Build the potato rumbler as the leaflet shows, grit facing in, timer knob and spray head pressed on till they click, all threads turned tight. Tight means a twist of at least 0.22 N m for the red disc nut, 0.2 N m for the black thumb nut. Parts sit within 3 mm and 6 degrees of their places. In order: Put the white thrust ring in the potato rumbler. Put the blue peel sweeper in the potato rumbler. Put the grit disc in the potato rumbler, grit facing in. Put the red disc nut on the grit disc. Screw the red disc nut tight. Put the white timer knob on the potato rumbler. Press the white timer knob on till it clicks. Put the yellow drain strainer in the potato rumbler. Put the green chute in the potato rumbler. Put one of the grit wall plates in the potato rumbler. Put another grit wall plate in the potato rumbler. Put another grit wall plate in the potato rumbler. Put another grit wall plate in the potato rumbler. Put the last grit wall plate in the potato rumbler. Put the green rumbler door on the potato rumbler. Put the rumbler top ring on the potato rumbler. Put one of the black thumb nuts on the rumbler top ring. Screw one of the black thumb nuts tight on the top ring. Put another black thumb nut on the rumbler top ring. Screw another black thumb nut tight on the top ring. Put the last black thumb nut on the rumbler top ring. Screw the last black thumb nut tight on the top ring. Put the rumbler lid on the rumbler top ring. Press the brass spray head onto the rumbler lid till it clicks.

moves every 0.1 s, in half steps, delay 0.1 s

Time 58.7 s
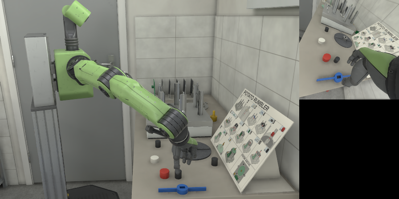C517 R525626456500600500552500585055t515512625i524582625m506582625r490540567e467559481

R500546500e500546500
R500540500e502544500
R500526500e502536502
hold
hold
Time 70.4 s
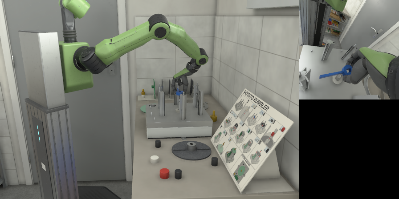C517 R539599602500600500419500559031t515523624i524568625m507570625r490544556e509512561

hold
R500500500500502500500
R500500500500504500500
R498500502500504500500
R498498502
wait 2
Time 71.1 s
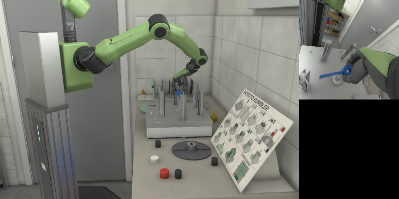C517 R538599602500600500420500560031t515523624i524568625m507570625r490544556e509512560

R502500500
hold
R502500500
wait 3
R500504500
R500518500e500518502
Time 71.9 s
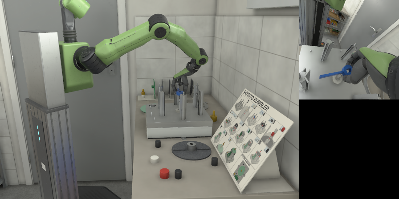C517 R539599602500600500420500561031t515523624i524568625m507570625r490544556e509512560

R500534502e500536500
R500544502e500546500
R500542502e500544500
R500534500e500534500
R500518500e500518500
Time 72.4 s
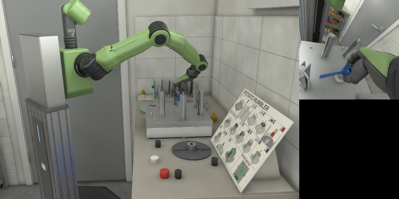C517 R539609602500600500420500560031t515523624i524568625m507570625r490544556e509522560

hold
hold
hold
hold
R500502500
R500514500e500514502
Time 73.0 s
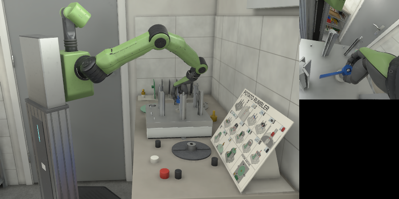C517 R539610602500600500420500560031t515523624i524568625m507570625r490544556e509523560

R500532500e500530502
R500544502e500542502
R500544502e500544500
R500536500e500538500
R500520500e500520500
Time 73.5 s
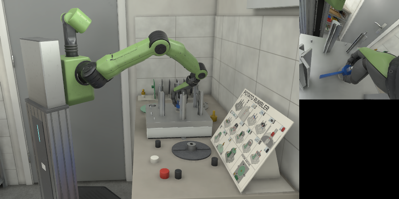C517 R539619602500600500420500560031t515523624i524568625m507570625r490544556e509533560

hold
hold
hold
hold
Rt502518496i498492498m500491497
Rt500504499i500498499m500498499
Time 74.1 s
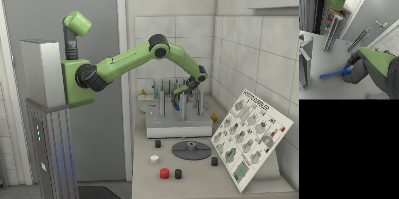C517 R539621602500600500420500560032t516522624i524568625m507570625r490544556e509534560

Rt500499500i500501500m500501500
Rt500498500i500502500m500502500
Rt500497500i500503500m500503500
Rt500496500i500506500m500505500r500499501
Rt500493500i500509500m500508500r500498505
Rt500495500m500506500r500497506
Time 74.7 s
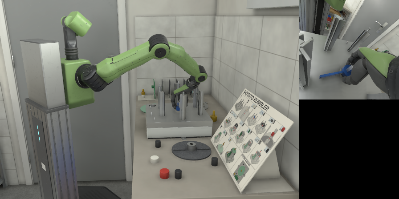C517 R539621602500600500420500560044t515517625i524575625m507576625r490543557e509534560

Ri499504500r500498507
Rr500499505
Rr500500504
hold
Rt500501500
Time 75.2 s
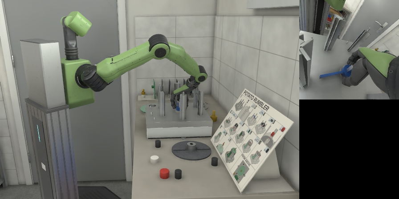C517 R539621602500600500420500560051t515514624i524579625m507580625r490541565e509534560

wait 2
R500496502
R500486502e500486502
R500470500e500470500
R500456500e500458500
R498452500e500454500
R498456500e500456500
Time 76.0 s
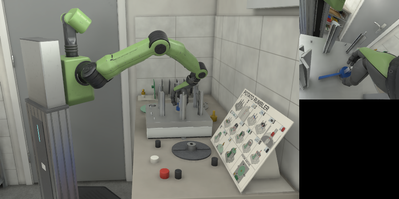C517 R539615602500600500420500560050t515514625i524579625m507580625r490541566e509529560

R500468500e502462502
R500484500e502478502
hold
hold
hold
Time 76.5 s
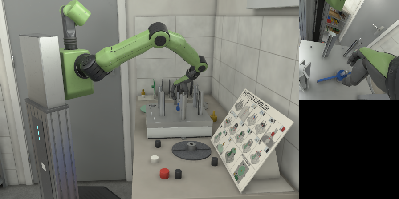C517 R539608602500600500420500560050t515514625i524579625m507580625r490541566e509521560

hold
hold
R500490500e500490500
R500472500e500472500
R500456500e500458500
R498450500e500454500
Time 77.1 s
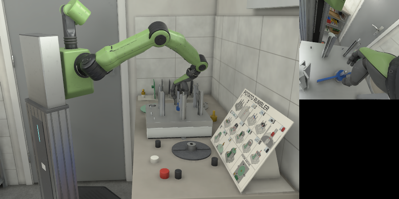C517 R539604602500600500420500560050t515514625i524579625m507580625r490541566e509516560

R498456500e500456500
R500468500e502462502
R500484500
hold
hold
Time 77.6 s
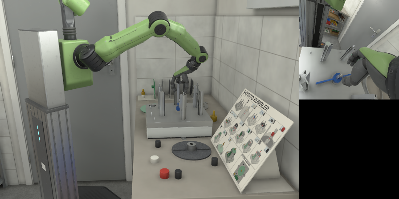C517 R539596602500600500420500560050t515514625i524579625m507580625r490541566e509509560

hold
hold
R504486496502502500500t500497500i500503500m500502500
R508470492506502502500
R512450484512502502500
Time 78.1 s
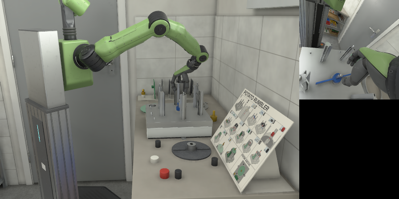C517 R539594602500600501421499561052t515513625i524580625m507581625r490541566e509509560

R512438478516502504500t500499500
R510444478516502504500
R506460484512502502500
R504480492
R500494498
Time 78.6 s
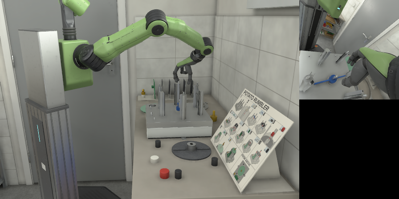C517 R542581597498599513422490562055t515512625i524582625m507581625r490541566e506508550

hold
R498500500500500500500
hold
B493500504
B481500511
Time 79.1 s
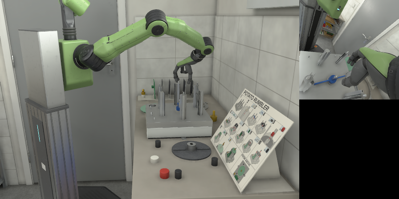C517 R541582597497599513422490562055t515512625i524582625m507581625r490541566e506508549

B468499519
B456499526
R494496498 B446499531
B439498535
B436498539
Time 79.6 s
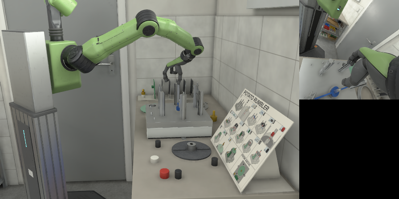C517 R526582595496599513417490555055t515512625i524582625m507581625r490541566e496508545

B434498539
B436498537
B443498534
B451498529
B462499522
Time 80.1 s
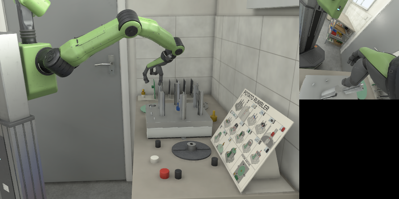C517 R501581589495599512410490543055t515512625i524582625m507581625r490541566e479508536

B474499514
B488500506
hold
R504502504
hold
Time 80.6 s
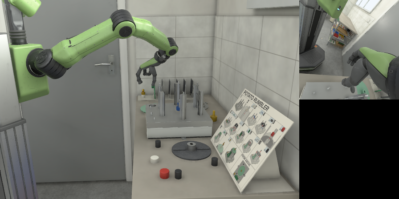C517 R495581587494599512409490540055t515512625i524582625m507581625r490541566e473508532

hold
hold
hold
hold
R516514486500510504500
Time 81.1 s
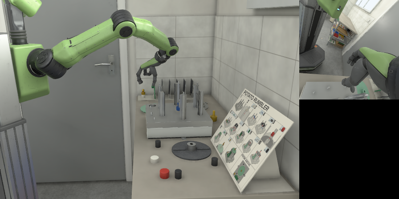C517 R495581587494599512409490540055t515512625i524582625m507581625r490541566e473508532

R532528468500522508500
R551548445498536512500
R563564429496546514500
R567574425494554514500
R563576427492558510500
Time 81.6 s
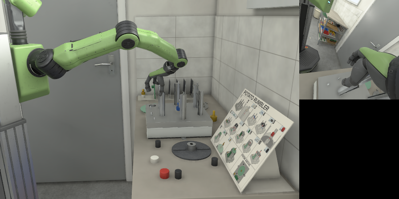C517 R507595573488598513429482568055t515512625i524582625m507581625r490541566e478522520

R563576431490562506500
R565576433488564504500
R569574433486566502500
R569572433484566500500
R569568431486566496500
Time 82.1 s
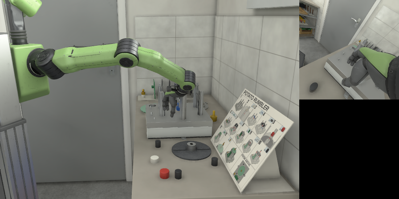C517 R523612556489599510473488596055t515512625i524582625m507581625r490541566e478534510

R571562427486566494500
R571558421486566492500
R567554421488564492500
R553542433490552492500
R537528450494538492500
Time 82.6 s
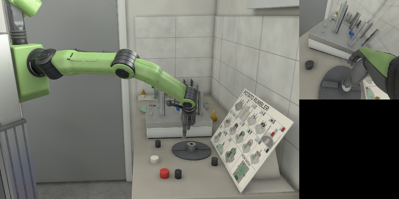C517 R540628536497600502531499595055t515512625i524582625m507581625r490541566e476543502

R522512474496520496500
R508504490498508498500
hold
hold
hold
hold
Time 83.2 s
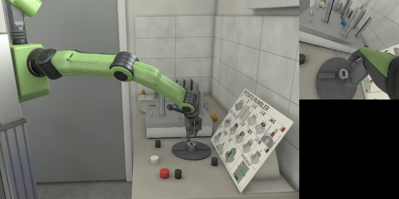C517 R544630531500600500543500590055t515512625i524582625m507581625r490541566e476545500

R498504502
R498516502e500518500
R500534500e500534500
R502548500e500546500
R502552500e500548500
R502546500e500546500
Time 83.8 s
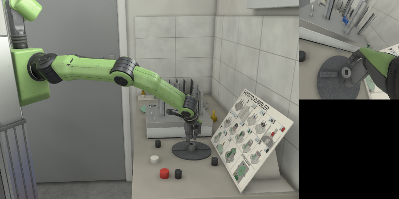C517 R544638531500600500543500590055t515512625i524582625m507581625r490541566e476553499

R500534500e500538502
R502516502e500520502
hold
R498498500
hold
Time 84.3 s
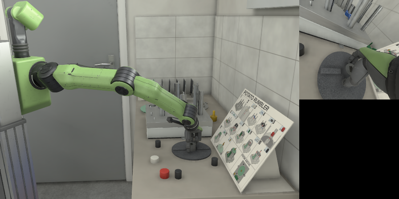C517 R545644531500600500543500590055t515512625i524582625m507581625r490541566e476558500

hold
Rt500504500i500497500m500497500
Rt500505500i500495500m500495500
Rt500505500m500495500
Rt500504500i500495500m500495500
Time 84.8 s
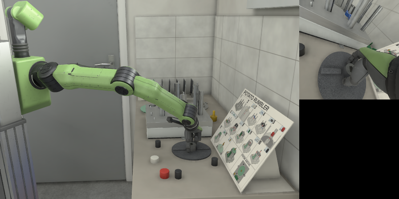C517 R544644531500600500543500590047t515516625i524577625m507577625r490541566e476558500

Rt500504500i500496500m500495500
Rt500504500i500496500m500495500
Rt500504500i500496500m500495500
Rt500504500i500496500m500499500
Rt500505500i500496501m500500499
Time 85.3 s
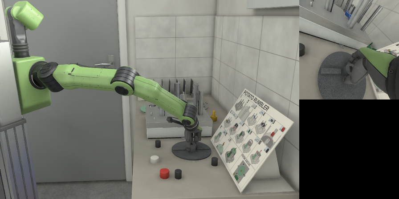C517 R544644531500600500543500590036t515521625i524572625m507573626r490541566e476558500

Rt500500499i500499500
Rt501516496i499493498m499490497r500500499
Rt503532489i498485495m499482494r500500497
Rt503534488i498484495m499482494
Rt504535487i498483495m500482494r500500497
Rt504538484i498481494m500480492r500500497
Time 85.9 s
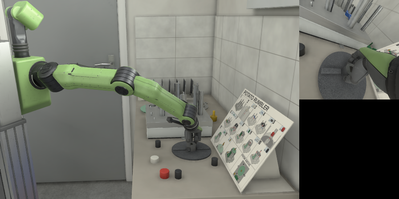C517 R544644531500600500543500590032t515524624i523570625m506571625r490541563e476559500

Rt505542481i498479493m500478491
Rt505543481m499477491r500500497
Rt505543480i497478493
Rt505543479m499476490r500501497
hold
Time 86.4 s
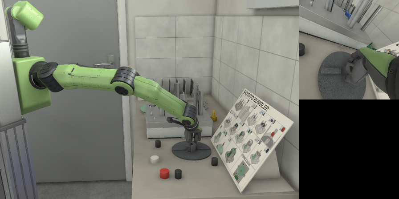C517 R544644531500600500543500590031t515524624i525569625m506571625r490541559e476559500

hold
Ri496478492r500501498
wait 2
R500488502500498502500
R502478502502496504500
R504462500502496506500
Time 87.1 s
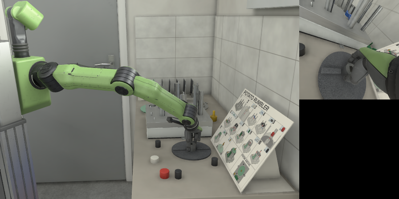C517 R544643531499600500542500591031t516525624i524570625m507571625r490542556e476558500

R502454500504496508500
R502454500502496508500
R500464500502498506500
R500480500
R500490500500500500500
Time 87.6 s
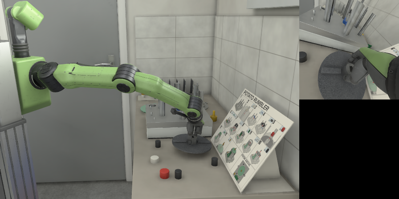C517 R545635531492600503539500592031t516525624i524570625m507571625r490542556e477556502

hold
R498496500
R500492500
R506472500500496500500
R512444500500492500500
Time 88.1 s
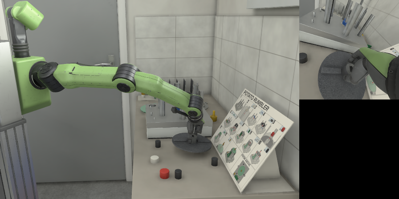C517 R545634531492600503539501592031t516525624i524570625m507571625r490542556e477556502

R518408502500488498500
R516382502502486500500
R510368502500484500500
R502366502500484500500
R494366506500484500500
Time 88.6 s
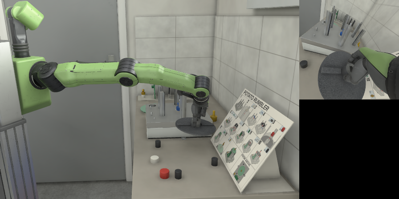C517 R549611531492600503529500596031t516525624i524570625m507571625r490542556e478551508

R486372514498484500500
R487388542498488498500
R493408576498492498500
R501444604496498498500
R506478622496504496500
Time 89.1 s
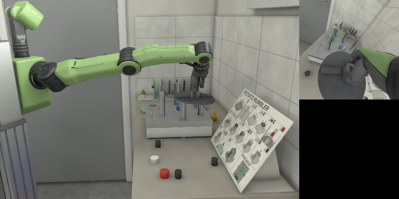C517 R547581539493600501518500598031t516525624i524570625m507571625r490542556e479542519

R504500628498506496500
R498504628500506496500
R490504628502508494500
R482504628502508492500
R474506626502508492500
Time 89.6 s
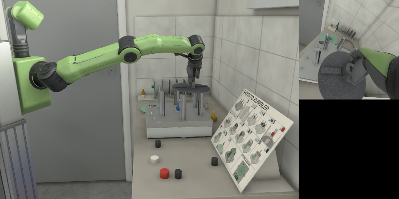C517 R547580575497600499523502597031t516525624i524570625m507571625r490542556e476530533

R468514620502508492500
R469542604502514494500
R473570580502520496500
R481580546502520498500
R488574518502516500500
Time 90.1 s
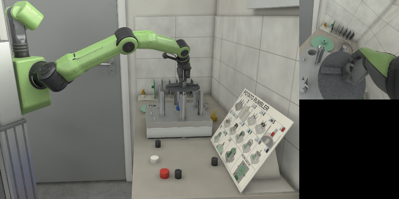C517 R540591601501600499534501594031t516525624i524570625m507571625r490542556e474525542

R492556500502512500500
R492540496502510502500
R494526498502508500500
R496516498
R496506498500502500500
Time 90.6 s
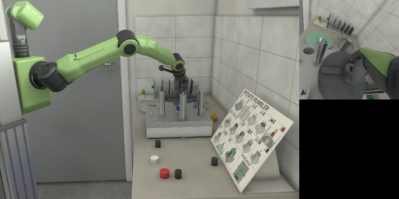C517 R538603602500600500543500591031t516525624i524570625m507571625r490542556e475527542

hold
hold
hold
hold
hold
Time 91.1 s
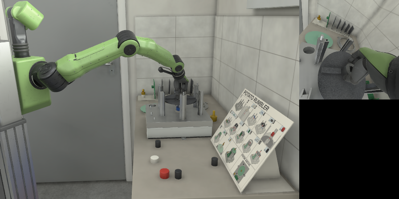C517 R538605602500600500543500590031t516525624i524570625m507571625r490542556e475528541

hold
hold
R500496500
R500496500500498498500
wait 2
R500496500
R500502500e500506500
R500514500e500516500
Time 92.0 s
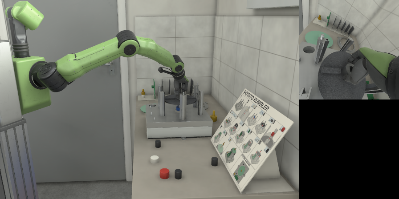C517 R538605602501600500542500591031t516525624i524570625m507571625r490542556e475528541

R500518500e500522502
R500510500
hold
hold
hold
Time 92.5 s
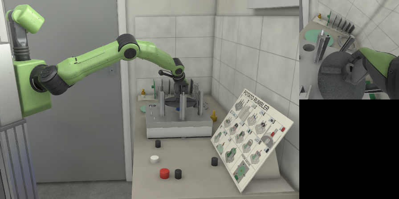C517 R538608602501600500542500591031t516525624i524570625m507571625r490542556e475531541

hold
hold
R500504502e500508502
R498518502e500522502
R500530500e500532502
R500530500e500532502
